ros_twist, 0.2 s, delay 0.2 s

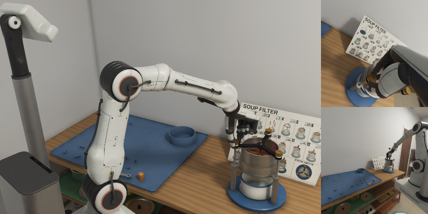R 659 -91 269, -1 -1 -100, 100 0 -1, 10, tips 20 42 176, 23 85 178, 9 63 98, -14 59 88, -31 58 80. Base. Camera -442 -795 1036, 63 65 -42, 71 -71 -4

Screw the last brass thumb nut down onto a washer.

twist: {linear: {x: 0.000, y: 0.000, z: 0.000}, angular: {x: 0.00, y: 0.00, z: 0.00}}
gripper: {position: 0.017}
thumb: {thumb_x: -0.033, thumb_y: 0.004, thumb_z: 0.000}
index: {index_x: 0.036, index_y: 0.001, index_z: 0.001}
middle: {middle_x: 0.000, middle_y: 0.000, middle_z: 0.000}
ring: {ring_x: 0.000, ring_y: 0.000, ring_z: 0.000}
little: {little_x: 0.000, little_y: 0.000, little_z: 0.000}
cmd_vel: {linear: {x: 0.000, y: 0.000}, angular: {z: 0.00}}
